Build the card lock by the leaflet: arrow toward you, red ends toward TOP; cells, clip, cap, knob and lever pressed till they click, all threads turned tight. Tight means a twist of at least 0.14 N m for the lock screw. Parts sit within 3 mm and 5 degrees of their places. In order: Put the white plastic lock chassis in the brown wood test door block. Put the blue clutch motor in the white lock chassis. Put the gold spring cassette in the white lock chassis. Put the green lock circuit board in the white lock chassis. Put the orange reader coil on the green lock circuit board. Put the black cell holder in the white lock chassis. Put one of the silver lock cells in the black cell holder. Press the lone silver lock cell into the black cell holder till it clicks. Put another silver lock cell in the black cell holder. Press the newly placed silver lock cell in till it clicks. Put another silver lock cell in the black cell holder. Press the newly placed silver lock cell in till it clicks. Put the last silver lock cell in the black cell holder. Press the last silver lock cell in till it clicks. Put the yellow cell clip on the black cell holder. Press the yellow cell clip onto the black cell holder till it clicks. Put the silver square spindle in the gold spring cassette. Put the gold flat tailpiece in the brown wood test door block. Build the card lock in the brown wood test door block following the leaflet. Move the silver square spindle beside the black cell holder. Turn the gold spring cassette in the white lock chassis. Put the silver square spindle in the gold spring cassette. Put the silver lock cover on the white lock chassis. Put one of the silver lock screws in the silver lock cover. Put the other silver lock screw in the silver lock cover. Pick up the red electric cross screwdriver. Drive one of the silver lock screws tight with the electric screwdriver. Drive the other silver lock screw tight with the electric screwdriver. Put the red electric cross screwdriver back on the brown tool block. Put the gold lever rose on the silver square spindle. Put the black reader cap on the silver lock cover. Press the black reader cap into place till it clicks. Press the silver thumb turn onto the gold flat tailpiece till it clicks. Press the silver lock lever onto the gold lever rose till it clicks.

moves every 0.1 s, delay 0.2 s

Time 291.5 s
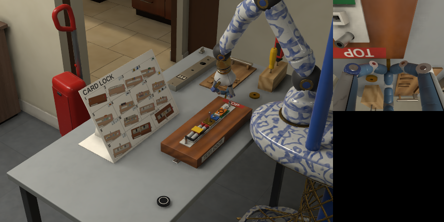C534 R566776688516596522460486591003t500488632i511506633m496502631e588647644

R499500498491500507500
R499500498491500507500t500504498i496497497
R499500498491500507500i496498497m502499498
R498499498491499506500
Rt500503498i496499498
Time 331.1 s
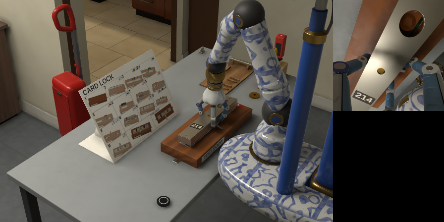C534 R545771632501600499579499439063t500453647i527522645m472522645e561642588

R501487500
R501487500
R500487500
R500487500
R500488500
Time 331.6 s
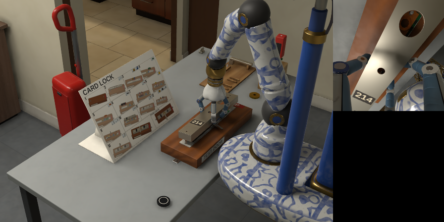C534 R545766632501600498579499439063t500453647i527522645m472522645e566640585

R500492500
hold
hold
hold
hold
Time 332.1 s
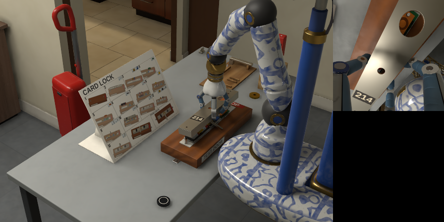C534 R545762632501600498579498439063t500453647i527522645m472522645e568639584

R500501499
R500504499
R500506499
R500508500
R500511500
R500512500
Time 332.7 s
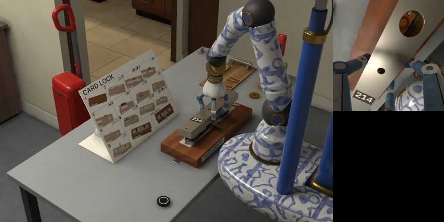C534 R545764632501600498579498439063t500453647i527522645m472522645e566640585

R500512500
R500510500
R500510500
hold
R500501500
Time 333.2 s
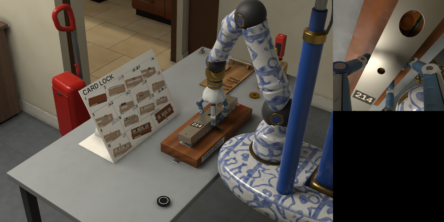C534 R545771632501600498579498439063t500453647i527522645m472522645e560642588

hold
hold
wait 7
R500496500
R500491500
R500488500
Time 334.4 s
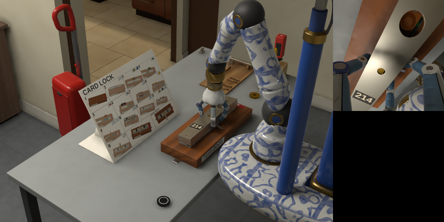C534 R545771632501600499579499439063t500453647i527522645m472522645e561642588

R501487500
R500487500
R500486500
R500487500
R501488500
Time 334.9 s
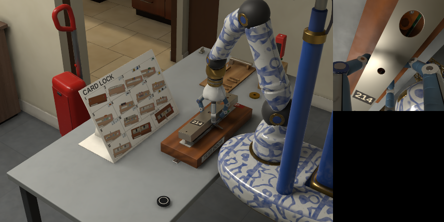C534 R545765632501600498579499439063t500453647i527522645m472522645e566640585

R501492500
hold
hold
hold
B500498500
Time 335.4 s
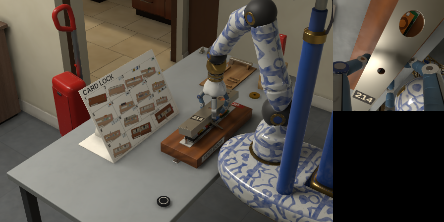C534 R545762632501600498579498439063t500453647i527522645m472522645e569639584

B500492500
B501482500
B501472500
B501463500
B501457501
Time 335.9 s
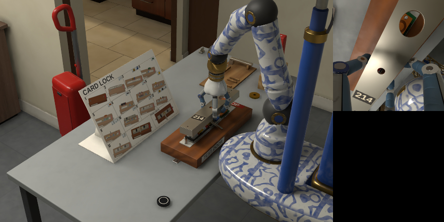C534 R549762638501600498579498439063t500453647i527522645m472522645e572639589

B501450501
B501446500
B502443500
B502442501
B502444501
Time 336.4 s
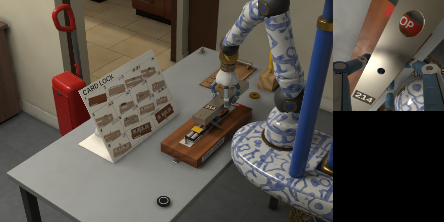C534 R562762656501600498579498439063t500453647i527522645m472522645e588639610

B501446501
B501451500
B501457500
B501465500
B501474500
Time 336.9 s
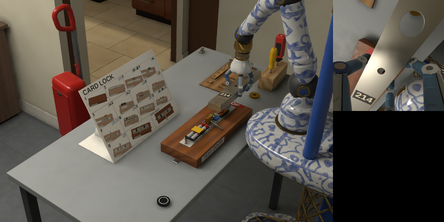C534 R578762678501600498580498439063t500453647i527522645m472522645e603639631

B501483500
hold
hold
hold
hold
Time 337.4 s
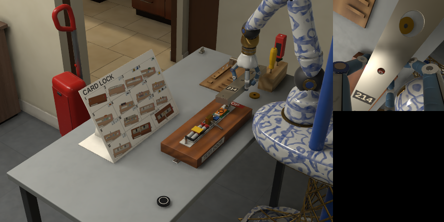C534 R584762686501600498580498439063t500453647i527522645m472522645e608639638

R499499502
R489501508
R478503515501500501500
R469505523
R465505527501500502500
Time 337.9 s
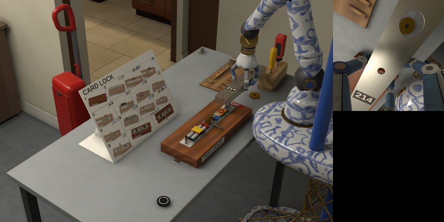C534 R581762688501600498580498440063t500453647i527522645m472522645e603640639

R463505528502500502500
R462506528502501503500
R461506528
R462505529502500502500
R462505529502500502500
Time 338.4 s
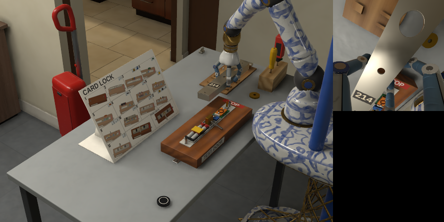C534 R563766702499600500579501439063t500453647i527522645m472522645e587650647

R462505528502500503500
R462506529502500503500
R462506529502501503500
R462507528502501503500
R463509528
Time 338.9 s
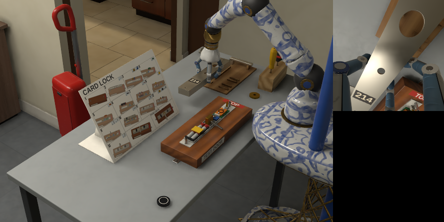C534 R543770717496600502579504439063t500453647i527522645m472522645e575663656

R465514527502500502500
R468520525503500502500
R478523517
R488523509
R496514504
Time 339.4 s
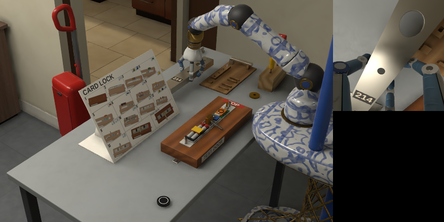C534 R525778730494600504579507439063t500453647i527522645m472522645e566680665

hold
hold
R500498500500500501500
hold
R500499500
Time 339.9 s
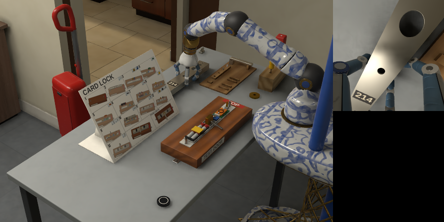C534 R523783732493600505579508439063t500453647i527522645m472522645e565683666

R500501499
R500504499
R500506500500500501500
R501506500
R501504500
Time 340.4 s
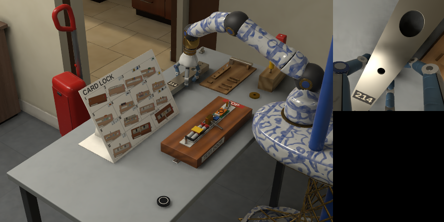C534 R523785732493600505579509439063t500453647i527522645m472522645e565684667

Rt500512499i497494499m503494499
R500500500t500504500i499498500m501498500
Rt500499500i500500501m500500501
Rt500499500i501500501m499500501
Rt500498500i502500501m498500501
Rt500498499i503501500m497501500
Rt500495500i510504501m491503501
Rt500494500i517505501m484505500
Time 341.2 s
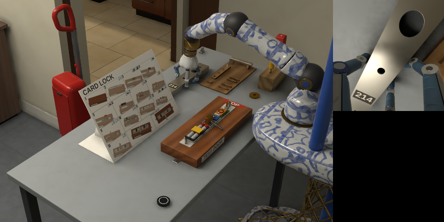C534 R523786732492600505579509439068t500449646i529523646m470524646e565684667

Rt500497500i520506500m481505500
Ri520505499m482504499
Rt500501500i517504499m493501500
Ri513503499m500499500
Rm504499500
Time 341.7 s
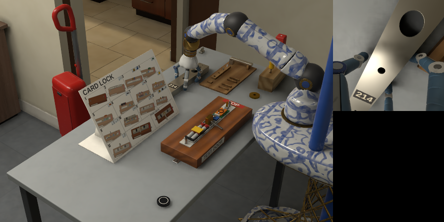C534 R523786732492600505579509439098t500446647i552529646m450529646e565684667

Ri503500500m504498500
Ri499499500
Ri497499501m503499500
Ri495498501
Ri494498501
Ri493497501
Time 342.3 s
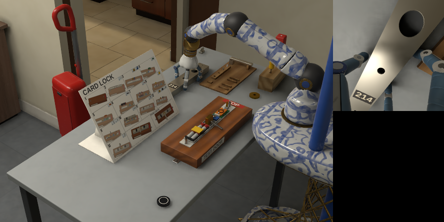C534 R523786732492600505579509439098t500446647i555530646m454527646e565684667

R499499499i492497501m499500500
R500491499i492497501
R500483500i493498501
R500476500i498500500
R500474500i500501500
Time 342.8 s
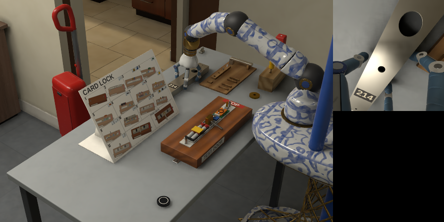C534 R523783732492600505579509439092t500446647i546526647m454527646e566682666

R501470499
R502466497t500502500i498499500m503498500
R506466483500498499500t500508500i493495500m508496500
R510471467500494499500t500511498i490494497m511494497
R514480454500491499500t500512495i490494494m511494494
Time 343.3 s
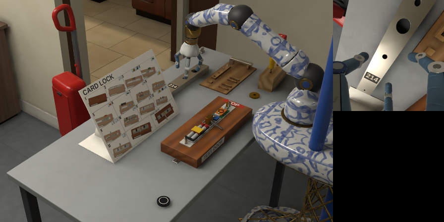C534 R524767729492600505579509440086t500448647i544526647m456525646e569673662

R516489449499488499500t500511491i490494489m510494489
R516496448499486498500t500511489i489494489m511494489
R516498448499485498500t500512491i490494492m510494492
R516499446499483498500i491495496m509494497
R516500446499482498500t500505498i492495498m506497499
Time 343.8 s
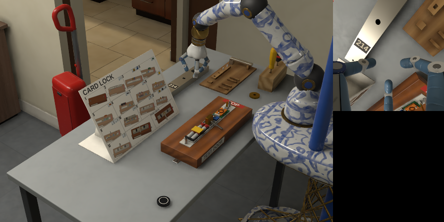C534 R532761704492600504590509458047t500468635i527515634m474515634e578656645

R516501447499481497500t500502499i495497499m505497499
R517501447499481497500t500503500i495497500m505497500
R517500446499481497500t500506500
R516500446499481498500t500502500i499500500m500500499
R516500447499481498500t500504499i497498498m503498498
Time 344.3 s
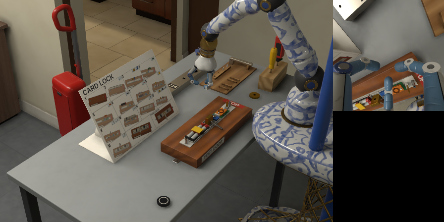C534 R540761676495600501599505489029t500475633i518510633m482510633e590645634

R516500447500482498500t500501500i499500500m501500500
R516500447500483498500t500501499i498499499m501499500
R516501447500484498500t500503498i496498498m504498498
R516503447500485498500t500502500i501500500m499500500
R516506448500487498500i502501501m499501501
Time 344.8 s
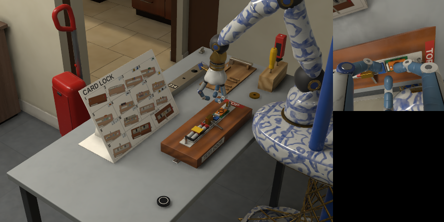C534 R548761648497600500598503521023t500478632i515509632m484509632e602640626

R514513453499490498500
R512520460499492499500
R507524474
R503523488
R501515498
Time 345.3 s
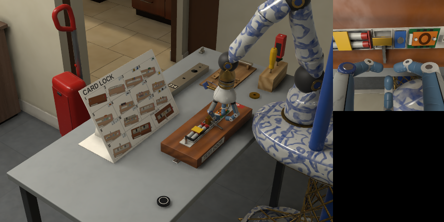C534 R554769626499600501593500537024t500480632i517510632m483510633e602640620

hold
hold
hold
R498506499500499499500
R497512499
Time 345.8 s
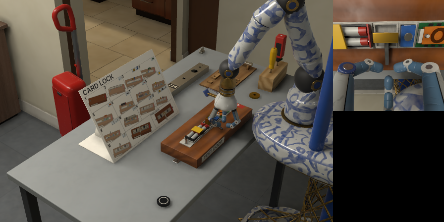C534 R555773626499600500593501537024t500480632i517510632m483510633e598641619

R498515500
R500513501
R500508500
hold
R500500500500499500500
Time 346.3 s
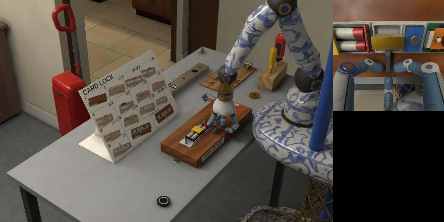C534 R554779626501600500593499538024t500480632i517510632m483510633e592644618

Rt500503500i498499500m502498500
Rt500505500i496498500m504497500
hold
Rt500504500i496498500m504498500
Rt500504500i496497500m504498500
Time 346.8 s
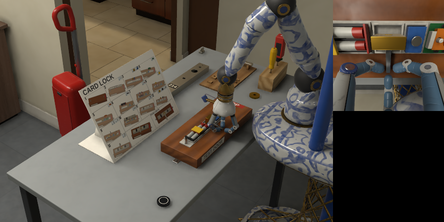C534 R554779626501600500592499539017t500484632i514508633m486508633e592644618

Rt500504500i496497500m504498500
Rt500504500i496497500m504497500
Rt500499500i500500499m504497500
Rm505497500
Ri501500500m505498500
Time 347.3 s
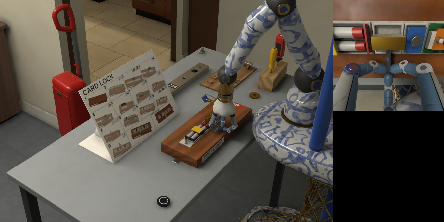C534 R554779626501600500592499539007t500488633i511506633m491505633e592644618

Rt500503499i496498499m502499498
Rt500505498i494496497m503499496
Rt500503499i496498498m501500498
Rt500503499i497498498
R500499500
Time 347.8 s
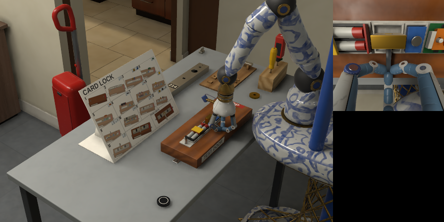C534 R554779626501600500592499539004t500488632i510506632m495503631e592644619

R500498500t500503498i496497497m501499499
R500497500
R502497499
R504496497
R505496497
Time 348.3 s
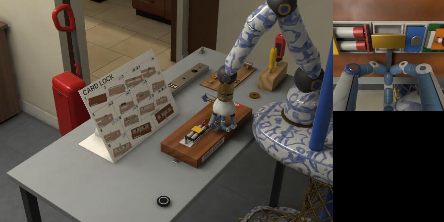C534 R554778626500600500592500539004t500489632i510506632m495503631e593644618

R505496497
R503497498
Rt500503498
Ri495496496
hold
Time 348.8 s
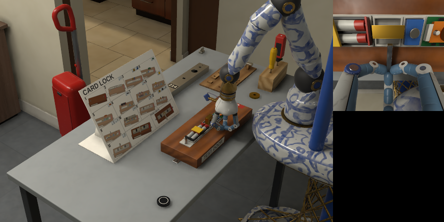C534 R556777624500600500592500539004t500489632i510506632m495503631e595642618

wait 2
Rt500504497
R501500501
hold
Rm502500500
hold
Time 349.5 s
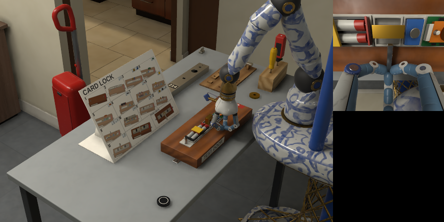C534 R556777624501600500592499539003t500489632i509507632m494503631e595643618

hold
R499498496499496499500
R498496492499492499500
R497497491499487499500
R496499492499484499500
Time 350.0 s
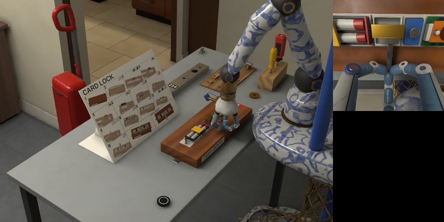C534 R556776623501600499590499544003t500489632i509507632m495503631e595642618

R495500493499482498500
R495500494499482498500
R496500494499482499500
R495500494499482499500
R495501494499482498500
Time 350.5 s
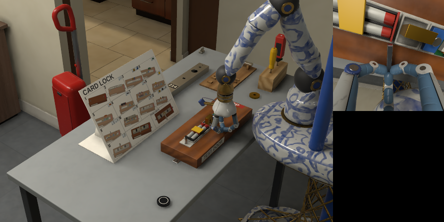C534 R554776619504600499575498567003t500489632i509507632m495503631e593643618

R495502494499483498500i495495495
R496506495500485499500
R497508496500488499500e490505502
R499506498
R500502500500498500500t500503498i496496497m501499500
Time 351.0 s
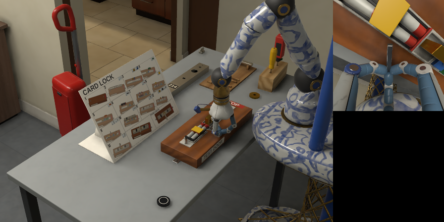C534 R552778616507600499551497586003t500489632i509506632m495503631e589646618

Rt500501499i498499499m501500500
Rt500499500i501500500m499500500
Rt500499500i501501500m499501500
Rt500498500i502501500m498501500
Rt500497500i502501500m497502500
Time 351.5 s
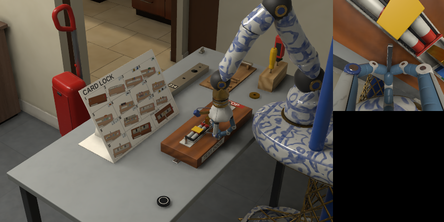C534 R551779616508600500548496588006t500488632i510507633m494504631e588646619

Rt500495499i505502499m494504500
Rt500497500i504501500m493504501
Rt500498500m494503501
Rm496502501
R500499500
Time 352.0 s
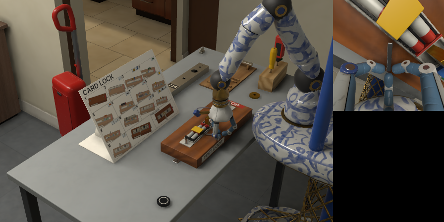C534 R551779616508600500548497588016t500483632i515509632m488507632e588646619

R500495500
R500490500
R500488500
R500489500
R500493500
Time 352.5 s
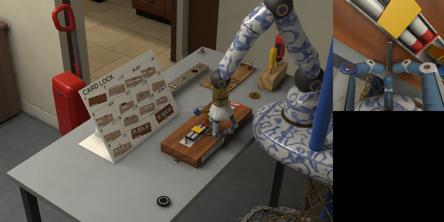C534 R551776616508600500548497588019t500483632i515509632m485509633e591644619

R500497500
hold
hold
R499490503500499500500t500497500i502501500m497501500
R496482508501497501500t500492500i507504500m493504500
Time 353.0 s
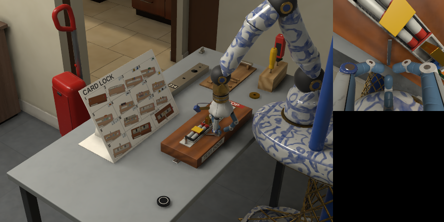C534 R551774616508600500548497588019t500483632i515509632m485509633e593644619

R491482518503491504500t500492500i507504500m493504500
R486488527505484507500
R484494531505480508500
R484497531505479509500
R486500527504483507500
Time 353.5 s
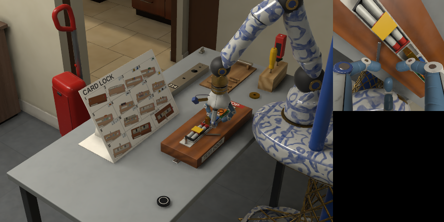C534 R546767626499600505530495595035t500474632i522513633m478513633e598641622

R490502521503489505500
R495502512
hold
R500499500500500501500
hold
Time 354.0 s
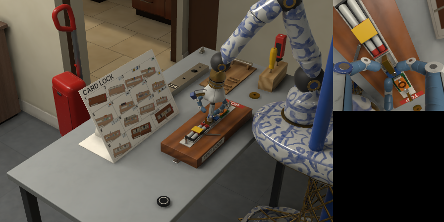C534 R542768635491599508514493599036t500474632i522513633m478513633e598641625

R500500500
R500501500
R500505500
R500510499
R500513499
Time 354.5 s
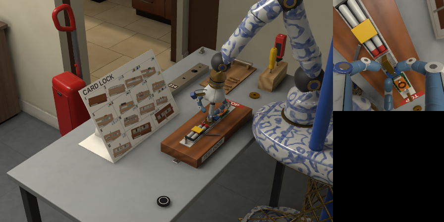C534 R541769635490599508514493599036t500474632i522513633m478513633e597641625

R500512500501499501500
R500507500
R501502500500500500500
hold
Rt500504500i498499500m503499500
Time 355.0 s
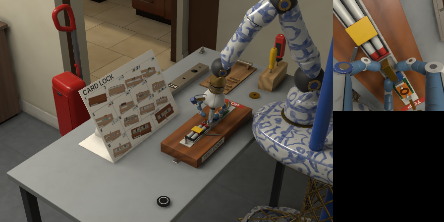C534 R542773635490599509513492599036t500474632i522513633m478513633e594643624

Rt500506501i496497500m504497500
Rm504497500
Rt500504500i496498500m504497500
Rt500503500i495498500m505498500
Rt500503500i495498500m505498500
